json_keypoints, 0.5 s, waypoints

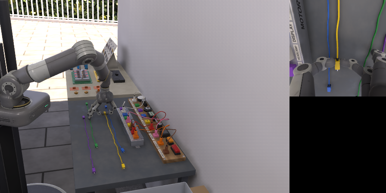R 386 434 23, 0 0 -100, -89 -45 0, 9, tips 0 -18 157, 30 106 171, 0 14 160, -30 106 171. Base. Camera 910 -1108 863, -15 91 -39, 98 19 6
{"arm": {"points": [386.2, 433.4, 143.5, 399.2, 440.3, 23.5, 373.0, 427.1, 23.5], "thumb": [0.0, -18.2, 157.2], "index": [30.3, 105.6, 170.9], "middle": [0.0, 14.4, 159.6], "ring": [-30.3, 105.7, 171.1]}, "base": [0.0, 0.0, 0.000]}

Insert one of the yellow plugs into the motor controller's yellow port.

{"arm": {"points": [385.6, 433.4, 166.4, 394.7, 438.2, 46.4, 376.8, 429.2, 46.4], "thumb": [0.0, -14.6, 155.0], "index": [30.3, 94.3, 175.8], "middle": [0.0, 7.7, 156.2], "ring": [-30.3, 99.6, 174.9]}, "base": [0.0, 0.0, 0.001]}
